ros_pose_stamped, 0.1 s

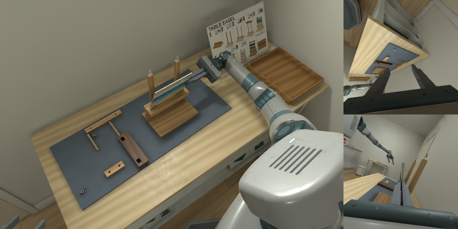R 581 -449 205, 23 97 5, 93 -23 29, 3. L 595 356 236, 38 -68 -62, 87 50 -1, 77. Base. Camera 144 192 1061, 36 -44 -82, -78 -63 -1
right_pose: {position: {x: 0.5810, y: -0.4487, z: 0.2048}, orientation: {x: -0.470, y: -0.502, z: -0.628, w: 0.364}}
right_gripper: {position: 0.0033}
left_pose: {position: {x: 0.5951, y: 0.3557, z: 0.2362}, orientation: {x: 0.450, y: 0.779, z: -0.222, w: 0.375}}
left_gripper: {position: 0.0766}
base: {forward: 0.0000, left: 0.0000, turn_left: 0.000}

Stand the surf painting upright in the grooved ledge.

right_pose: {position: {x: 0.5815, y: -0.4481, z: 0.2037}, orientation: {x: -0.468, y: -0.498, z: -0.631, w: 0.367}}
right_gripper: {position: 0.0000}
